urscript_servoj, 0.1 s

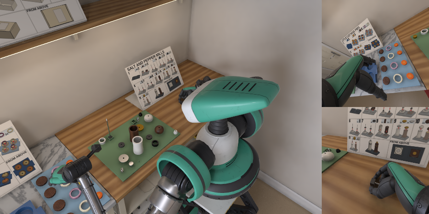R joints 68 80 -85 79 145 -40 -26, 513 -403 14, -3 61 -79, 100 5 0, 14, tips 15 26 124, 15 65 126, 6 44 74, -10 40 66, -22 39 59. L joints -4 55 56 126 64 -108 16, 342 480 239, 0 0 -100, -96 -26 0, 96, tips 15 12 123, 21 -106 124, 4 -106 125, -13 -107 122, -28 -104 102. Torso joints 262. Base. Camera -231 600 1037, 52 -55 -65, -73 -69 0
servoj([1.1920, 1.3917, -1.4804, 1.3769, 2.5222, -0.6927, -0.4533]) # right
rq_move(219) # right
set_thumb([0.015, 0.026, 0.124]) # right
set_index([0.015, 0.065, 0.126]) # right
set_middle([0.006, 0.044, 0.074]) # right
set_ring([-0.010, 0.040, 0.066]) # right
set_little([-0.022, 0.039, 0.059]) # right
servoj([-0.0614, 0.9685, 0.9725, 2.2035, 1.1135, -1.8832, 0.2833]) # left
rq_move(0) # left
set_thumb([0.015, 0.012, 0.123]) # left
set_index([0.021, -0.106, 0.124]) # left
set_middle([0.004, -0.106, 0.125]) # left
set_ring([-0.013, -0.107, 0.122]) # left
set_little([-0.028, -0.104, 0.102]) # left
set_torso([0.262])
set_base([0.000, 0.000, 0.0000])

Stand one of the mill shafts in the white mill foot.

servoj([1.1915, 1.3911, -1.4809, 1.3759, 2.5224, -0.6929, -0.4534]) # right
rq_move(235) # right
set_thumb([0.014, 0.029, 0.124]) # right
set_index([0.015, 0.058, 0.126]) # right
set_ring([-0.010, 0.040, 0.065]) # right
set_little([-0.021, 0.039, 0.059]) # right
set_base([0.000, 0.000, -0.0001])
